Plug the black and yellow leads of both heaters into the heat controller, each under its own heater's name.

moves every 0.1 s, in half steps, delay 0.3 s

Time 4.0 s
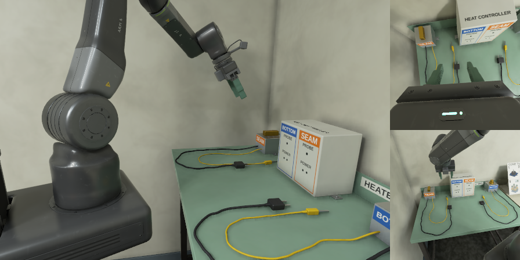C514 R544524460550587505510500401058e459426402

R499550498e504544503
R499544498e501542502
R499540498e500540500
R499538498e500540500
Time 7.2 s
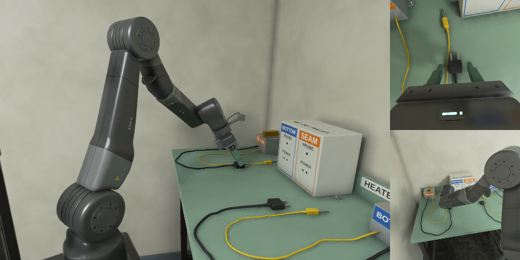C514 R546587459550587505510500401058e463482407

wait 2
R500498500502500499460
R500498500502500499460
R499500498500500500460
hold
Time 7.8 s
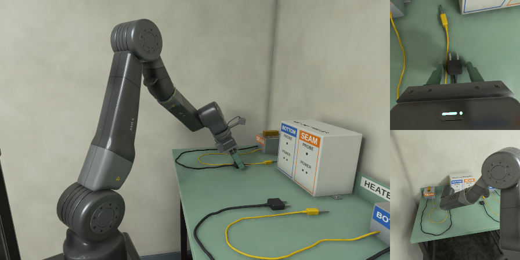C514 R546589459550587505510500401058e464482407

hold
R499498498500500500462
hold
hold
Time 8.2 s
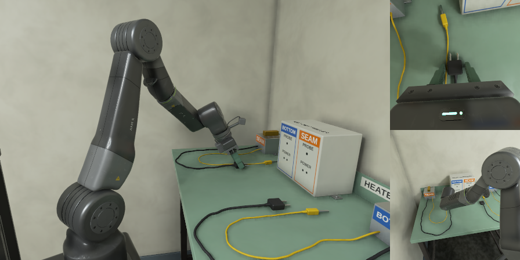C514 R546589459550587505510500401035e464482407

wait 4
R499478498
R499452498
R497422499
R499404498
R502394495500498500500
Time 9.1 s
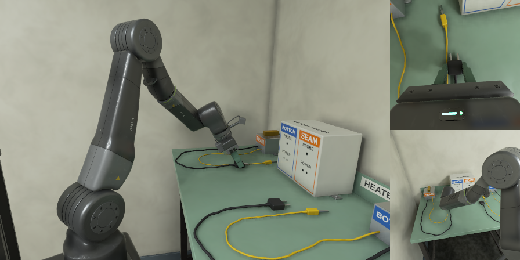C514 R546586459550587505510500401035e462481405

R506400486
R522428458500498500500
R538464432500498500500
R547502419500496500500
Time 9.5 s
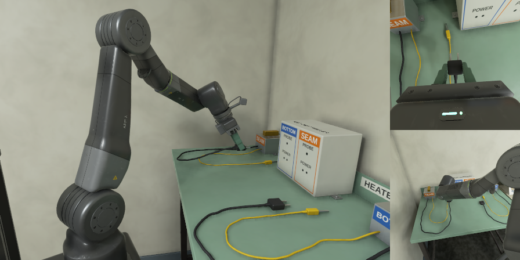C514 R546565459550587506511500401035e456478396

R550530415
R547542415500498500500
R547542415499496498500
R547542415
